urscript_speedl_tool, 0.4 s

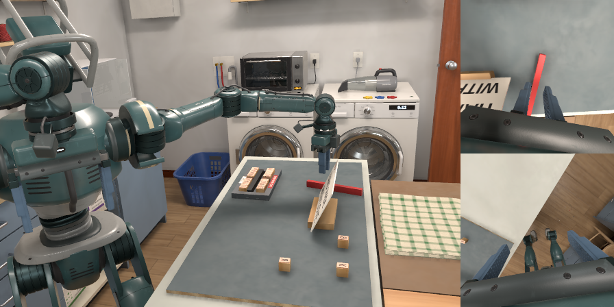R -266 282 584, 0 100 0, -87 0 -50, 110. L 271 512 1274, 0 100 0, 53 0 85, 24. Base. Camera 1456, -2 33 94, 100 7 0

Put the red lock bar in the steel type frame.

speedl(in_tool([0.000, 0.000, 0.000, 0.00, 0.00, 0.00]), a=5) # right
rq_move(0) # right
speedl(in_tool([-0.021, -0.003, 0.065, 0.00, 0.00, -0.02]), a=5) # left
rq_move(199) # left
set_base([0.000, 0.000, 0.000])
